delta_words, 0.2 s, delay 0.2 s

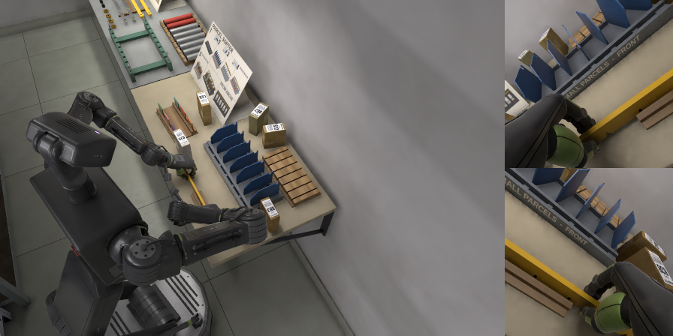R -138 1303 699, 4 100 2, 88 -5 47, 2, tips 15 41 124, 22 58 125, 7 58 125, -10 40 63, -21 39 57. L -248 1303 908, 3 100 2, -89 4 -45, 2, tips 15 -37 124, 24 -55 125, 7 -54 125, -10 -40 62, -21 -40 56. Base. Camera 1326, 1 81 59, 100 -1 0

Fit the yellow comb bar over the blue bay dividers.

R right 10 up 57 away 11 tipaway 0 close 2t507541474i497476488m498479488r500500496l500501497 L right 11 up 56 away 11 tipaway 0 close 2t506459475i494523488m497520487r500499496l500500497 B500500500
